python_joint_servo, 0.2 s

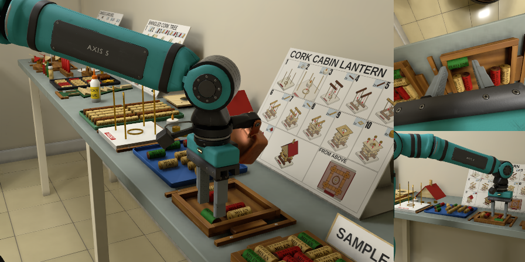R joints 45 -2 107 0 74 -41, 463 -402 46, 0 0 -100, 7 100 0, 50. Camera 49 -1037 431, 49 81 -31, 86 -52 0
arm.servo_j([0.785, -0.032, 1.876, 0.000, 1.298, -0.714])
arm.gripper.move(0.050)

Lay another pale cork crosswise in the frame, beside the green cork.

arm.servo_j([0.705, -0.062, 1.866, 0.004, 1.330, -0.512])
